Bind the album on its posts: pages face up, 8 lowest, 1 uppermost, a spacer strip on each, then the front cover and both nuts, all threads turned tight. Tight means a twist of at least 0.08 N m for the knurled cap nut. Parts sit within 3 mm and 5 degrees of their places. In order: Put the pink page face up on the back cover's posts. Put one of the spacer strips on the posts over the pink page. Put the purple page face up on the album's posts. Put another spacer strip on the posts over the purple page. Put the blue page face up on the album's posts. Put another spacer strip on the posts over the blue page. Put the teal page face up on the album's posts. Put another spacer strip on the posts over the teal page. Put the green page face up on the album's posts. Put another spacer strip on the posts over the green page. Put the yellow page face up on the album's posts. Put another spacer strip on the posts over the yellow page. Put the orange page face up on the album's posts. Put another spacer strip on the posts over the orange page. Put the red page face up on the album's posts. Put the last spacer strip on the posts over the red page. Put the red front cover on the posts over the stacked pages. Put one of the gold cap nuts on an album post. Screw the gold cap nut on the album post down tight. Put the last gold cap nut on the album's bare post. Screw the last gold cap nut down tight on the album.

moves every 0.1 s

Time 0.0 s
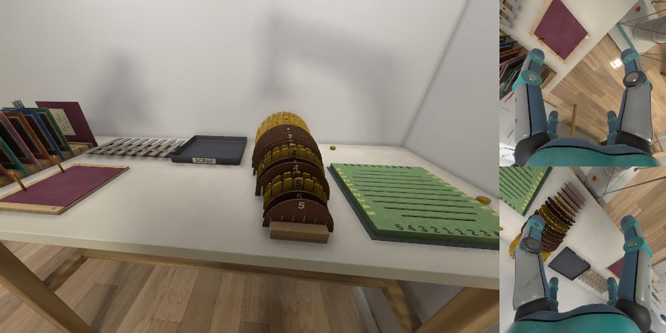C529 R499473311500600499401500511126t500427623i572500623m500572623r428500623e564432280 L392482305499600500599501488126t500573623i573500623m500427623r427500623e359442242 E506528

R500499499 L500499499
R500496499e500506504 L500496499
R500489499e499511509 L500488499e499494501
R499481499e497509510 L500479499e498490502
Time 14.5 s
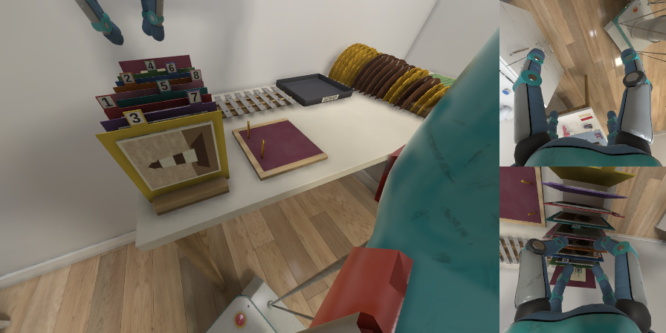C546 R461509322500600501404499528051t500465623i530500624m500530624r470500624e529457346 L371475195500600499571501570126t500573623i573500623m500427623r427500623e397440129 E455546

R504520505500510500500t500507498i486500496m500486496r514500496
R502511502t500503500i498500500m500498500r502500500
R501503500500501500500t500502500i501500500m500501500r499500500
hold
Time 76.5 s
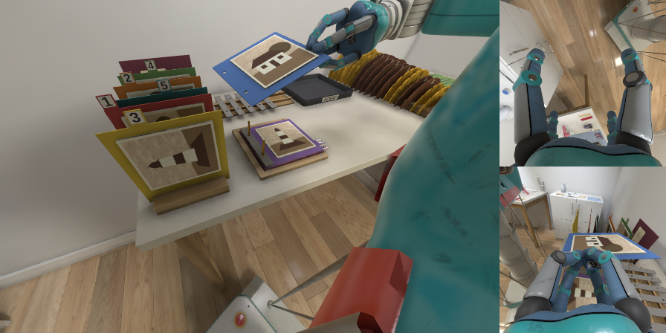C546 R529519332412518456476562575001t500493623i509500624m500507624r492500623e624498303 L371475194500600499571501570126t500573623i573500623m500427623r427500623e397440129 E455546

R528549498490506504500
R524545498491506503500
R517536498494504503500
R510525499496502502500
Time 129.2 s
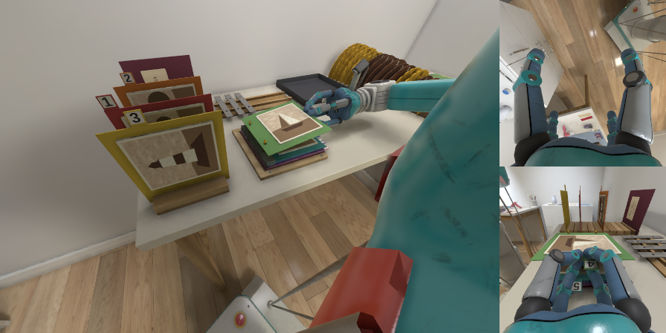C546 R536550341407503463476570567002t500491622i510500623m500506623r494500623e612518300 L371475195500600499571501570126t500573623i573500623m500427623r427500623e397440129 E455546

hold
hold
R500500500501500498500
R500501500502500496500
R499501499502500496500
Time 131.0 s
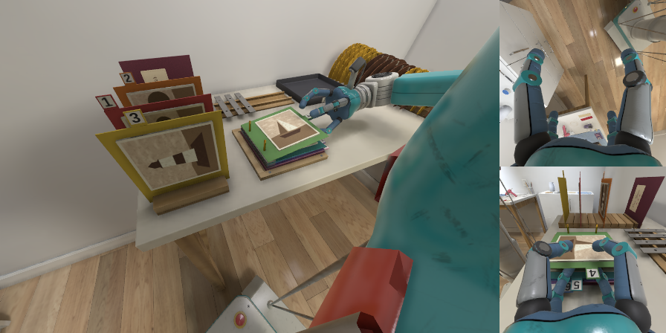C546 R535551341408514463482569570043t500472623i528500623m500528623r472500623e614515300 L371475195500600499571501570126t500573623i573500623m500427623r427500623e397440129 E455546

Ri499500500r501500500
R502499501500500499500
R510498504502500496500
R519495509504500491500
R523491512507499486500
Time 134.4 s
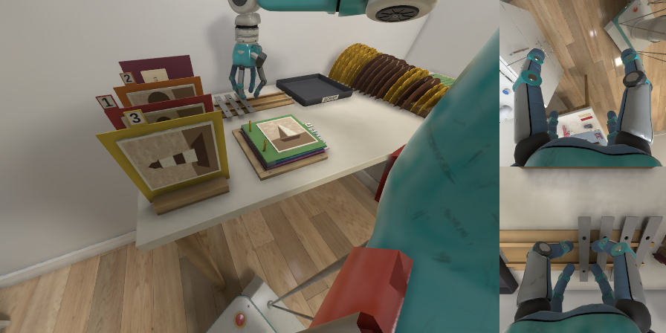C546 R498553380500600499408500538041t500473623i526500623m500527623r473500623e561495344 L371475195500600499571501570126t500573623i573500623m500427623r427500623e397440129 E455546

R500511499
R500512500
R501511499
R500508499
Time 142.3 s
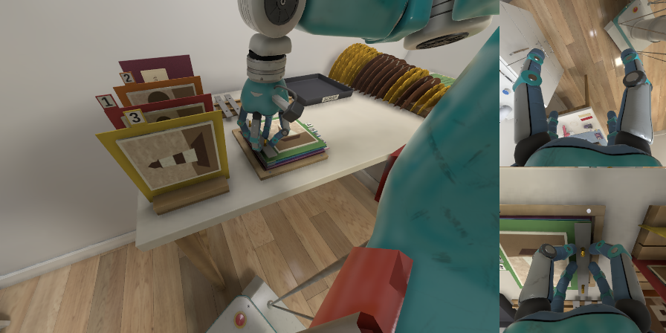C546 R507555322501600500407501538029t500480623i521500623m500522622r480500623e577503338 L371475195500600499571501570126t500573623i573500623m500427623r427500623e397440129 E455546

R500504500m501495498
R501503500m501495498
Rm501495499
Rm501495499
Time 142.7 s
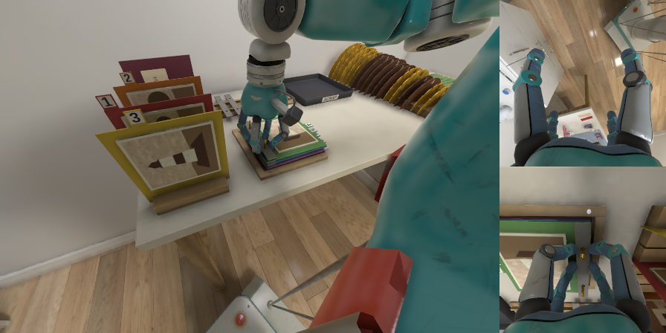C546 R507556322501600500407501538029t500480623i521500623m500522623r480500623e577504338 L371475195500600499571501570126t500573623i573500623m500427623r427500623e397440129 E455546

Rm501495498
Rm502494498
Rt500502499i497500499m501497499r503500499
R500498500t500501500i499500500m500500501r501500500
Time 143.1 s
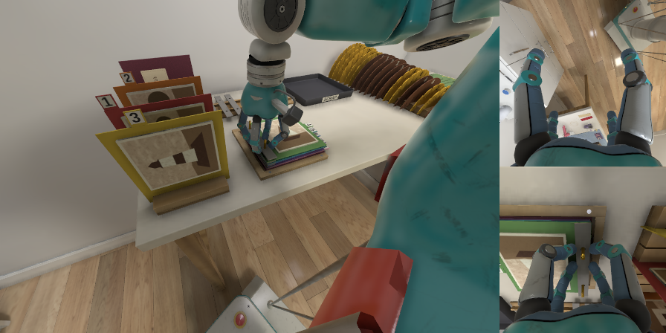C546 R507556322501600500407501538029t500479623i521500623m500522623r480500623e577504338 L371475195500600499571501570126t500573623i573500623m500427623r427500623e397440129 E455546

Rt500498500i502500500m500502500r498500500
R500498500t500497500i503500500m500503500r497500500
Rt500496500i504500500m500504500r496500500
Rt500493500i507500500m500507500r493500500
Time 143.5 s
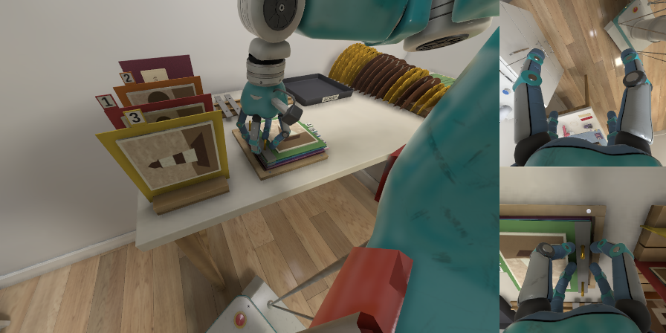C546 R506556322501600500407501538037t500475623i525500623m500525623r476500623e577504338 L371475195500600499571501570126t500573623i573500623m500427623r427500623e397440129 E455546

Ri505500500m500504500
hold
Rm500501500
hold
R501492499t500502500i496500499m500496499r503500499
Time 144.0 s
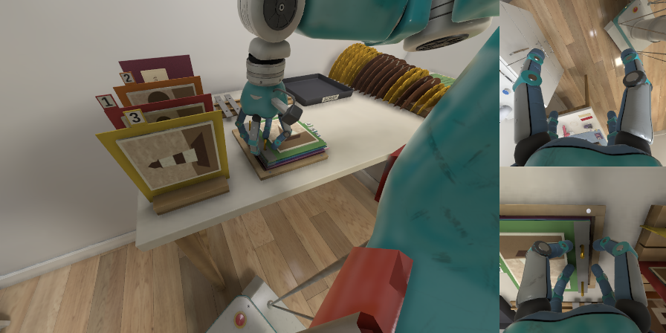C546 R506556322501600500407501538044t500472623i529500623m500529623r471500623e577504338 L371475195500600499571501570126t500573623i573500623m500427623r427500623e397440129 E455546

R501481499t500505499i492500498m500492498r508500498
R498468498499500501500
R492456496499500502500t500504498i494500498m500494498r506500498
R486450494498499504500t500498501i503500501m500503501r497500501e485474515
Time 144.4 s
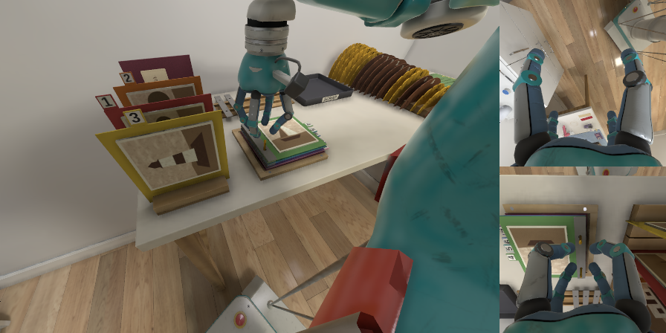C546 R505543321499600499407500537032t500476622i522500621m500522621r478500621e574499341 L371475195500600499571501570126t500573623i573500623m500427623r427500623e397440129 E455546

R480448491497500506500e481471516
R475450486496500507500e475476513
R472453480496500507500e468477511
R469458475497500508500e463481508
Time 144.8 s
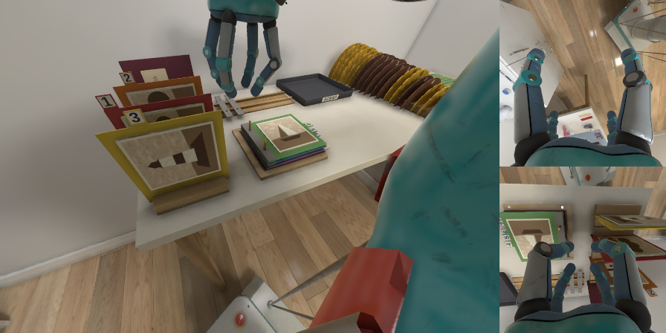C546 R494521315490599494407492537039t500474623i526500623m500526623r474500623e563487347 L371475195500600499571501570126t500573623i573500623m500427623r427500623e397440129 E455546

R466464470497500508500
R465475467498500507500
R464490466499501507500
R470502471499501506500
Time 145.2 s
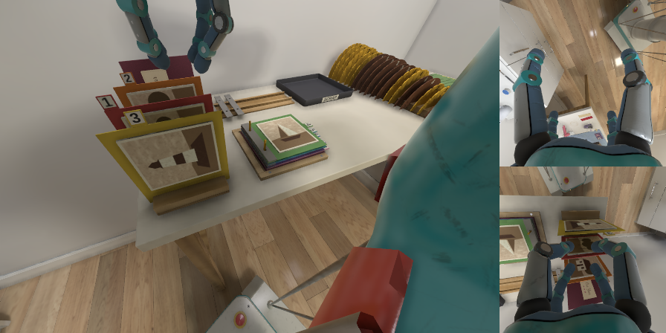C546 R479511301479597492409483538039t500474623i526500623m500526623r474500623e543486347 L371475195500600499571501570126t500573623i573500623m500427623r427500623e397440129 E455546

R481511481
R491512490
R497506496500500501500
hold
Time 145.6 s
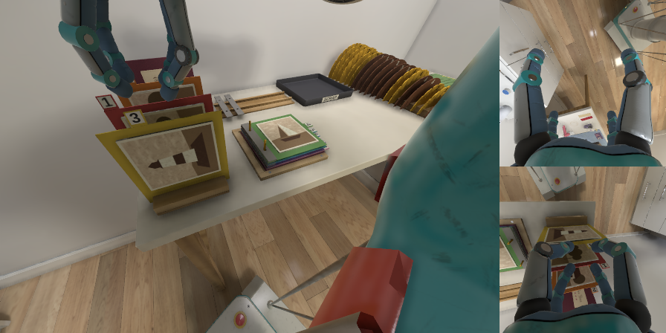C546 R473515296476597491410481539039t500474623i526500623m500526623r474500623e537489344 L371475195500600499571501570126t500573623i573500623m500427623r427500623e397440129 E455546

hold
R501499500
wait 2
R501499500
hold
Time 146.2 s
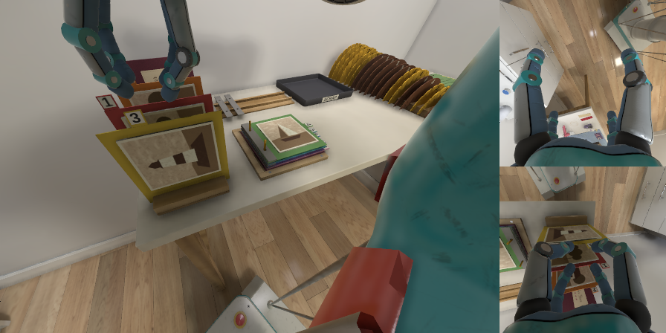C546 R473516296476597491410481539039t500474623i526500623m500526623r474500623e538489344 L371475195500600499571501570126t500573623i573500623m500427623r427500623e397440129 E455546

hold
R500499500
hold
R501503500t500505500i496500500m500496500r504500500
R501509500
R500515500t500505500i496500500m500496500
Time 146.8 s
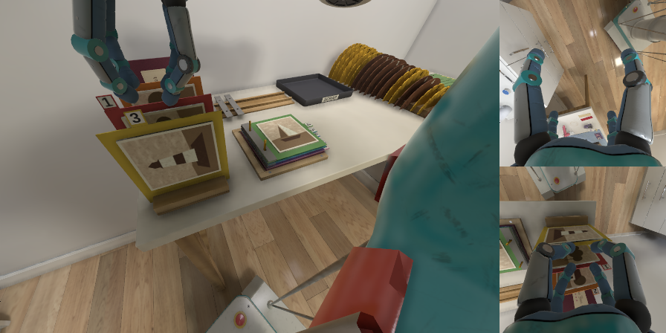C546 R473518296476597491410481539033t500477623i524500623m500524623r476500623e539490344 L371475195500600499571501570126t500573623i573500623m500427623r427500623e397440129 E455546

R500518500t500505500i496500500m500496500r504500500
R500518500t500505500i496500500m500496500r504500500
R500515500t500505500i496500500m500496500r504500500
R501512500501500500500t500505500i495500500m500495500r504500500
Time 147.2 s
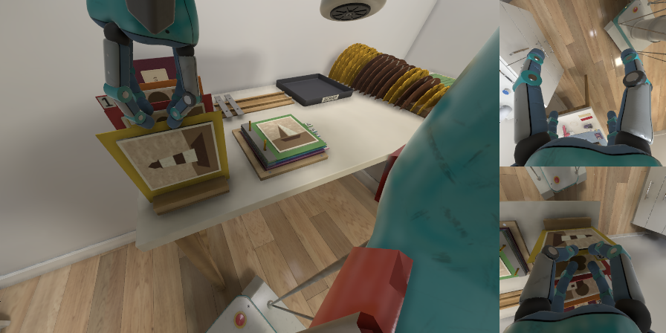C546 R473526296476597491410481539023t500483623i519500623m500519623r480500623e541495343 L371475195500600499571501570126t500573623i573500623m500427623r427500623e397440129 E455546

R501508499t500505500i495500500m500495500r504500500
R501504499t500505500i495500500m500495500r504500500
Rt500505500i495500500m500495500r504500500
Rt500505500i495500500m500495500r504500500
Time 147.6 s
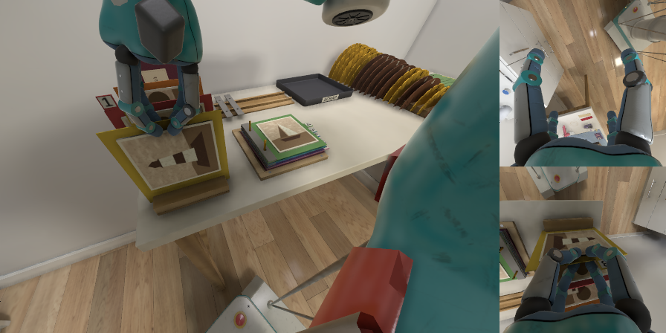C546 R473528296476597492410480538012t500489623i514500623m500514623r485500623e541496343 L371475195500600499571501570126t500573623i573500623m500427623r427500623e397440129 E455546

Rt500505500i495500500m500495500r504500500
Rt500501500i495500500m500499500r505500500
Ri495500500r505500500
Ri495500500m500500499r500500499
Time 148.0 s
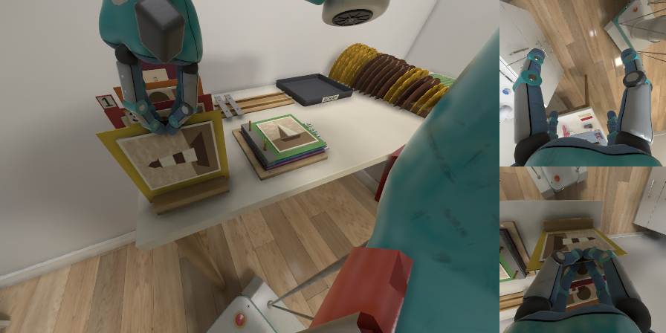C546 R473528296476597492410481538009t500491624i509500623m500513624r488500624e541496343 L371475195500600499571501570126t500573623i573500623m500427623r427500623e397440129 E455546

Ri494500499r499500499
Rt500508496i490500495m500489495r511500495
R500493499t500520487i475500480m500473482r528500482
R500481499t500528477i464500463m500462466r539500466
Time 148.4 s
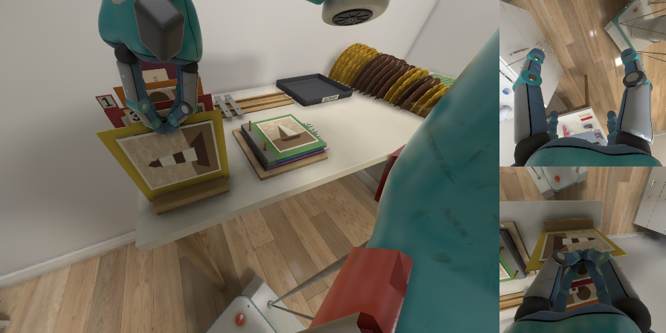C546 R473527296476597492410481538003t500494622i507500624m500510623r490500623e541496343 L371475195500600499571501570126t500573623i573500623m500427623r427500623e397440129 E455546

R503470502497503501500t500528475i461500457m500461462r539500461
R507463508492507503500m500462462
R512464513487510505500
R515470517483512505500
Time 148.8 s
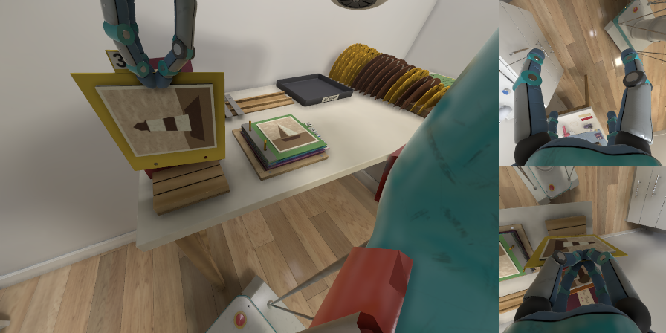C546 R475515298472595486413481546002t500494622i507500624m500509622r491500622e547490346 L371475195500600499571501570126t500573623i573500623m500427623r427500623e397440129 E455546

R516475519480514506500
R517479519480514506500
R520483520480514506500
R523487520480515507500e554510487
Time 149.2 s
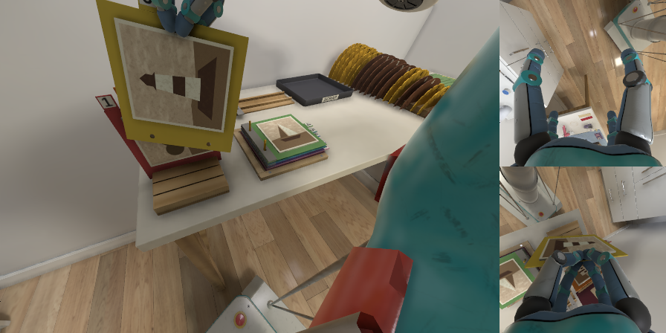C546 R483504307457583464428493569002t500494622i507500624m500509622r491500622e568491345 L371475195500600499571501570126t500573623i573500623m500427623r427500623e397440129 E455546

R526490521481515507500e556512482
R529493522482515507500e555513476
R530496523482516508500e554514470
R532500523482516508500e551516465
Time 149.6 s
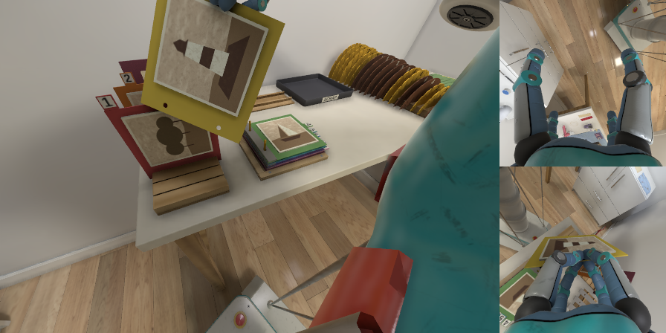C546 R493501316441568455444506583002t500494622i507500624m500509622r491500622e592497335 L371475195500600499571501570126t500573623i573500623m500427623r427500623e397440129 E455546

R535503523482516507500e545520460
R536506523482516507500
R535511521482516508500
R535517520482517508500
